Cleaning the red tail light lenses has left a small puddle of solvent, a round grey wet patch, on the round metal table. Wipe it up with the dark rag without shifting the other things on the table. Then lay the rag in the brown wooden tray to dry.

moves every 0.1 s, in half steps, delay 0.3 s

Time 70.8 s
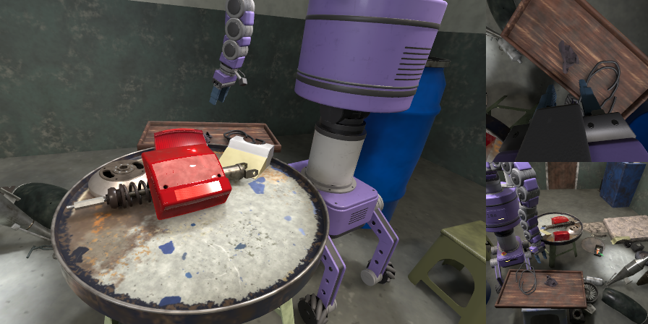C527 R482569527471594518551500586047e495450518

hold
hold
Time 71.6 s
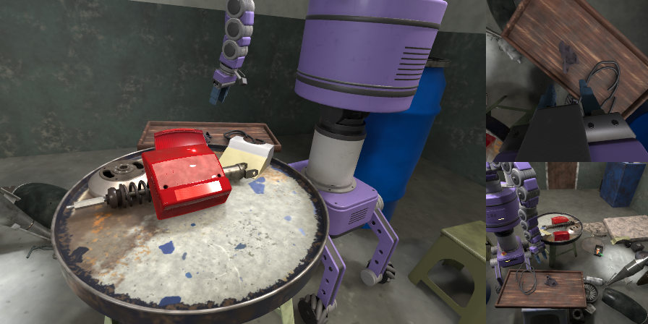C527 R482569527471594518551500586047e495450518

hold
hold
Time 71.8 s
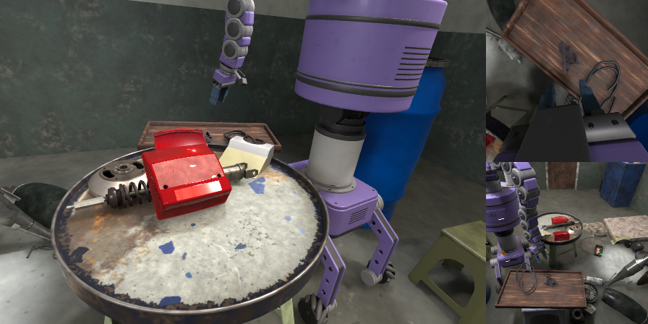C527 R482569527471594518551500586047e495450518

hold
hold
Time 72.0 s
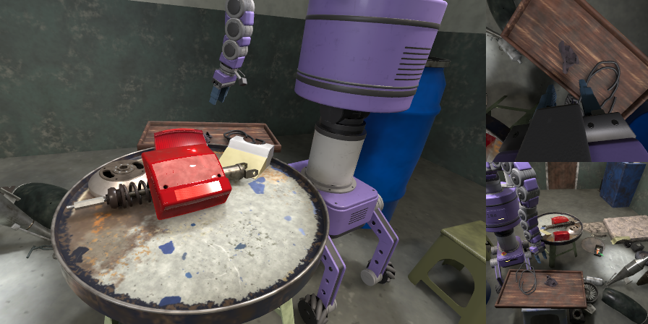C527 R482569527471594518551500586047e495450518

hold
hold
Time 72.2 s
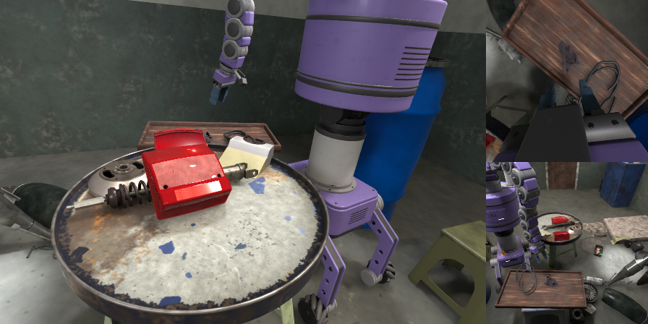C527 R482569527471594518551500586047e495450518

hold
hold
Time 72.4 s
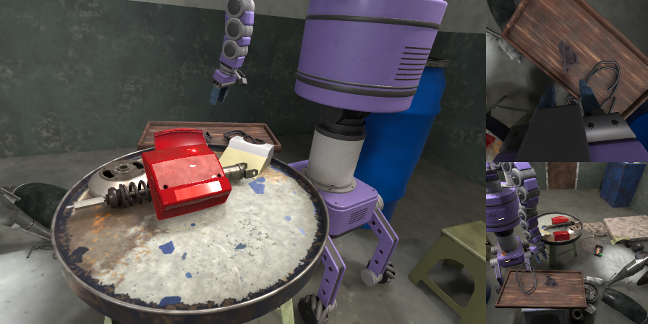C527 R482569527471594518551500586047e495450518

done
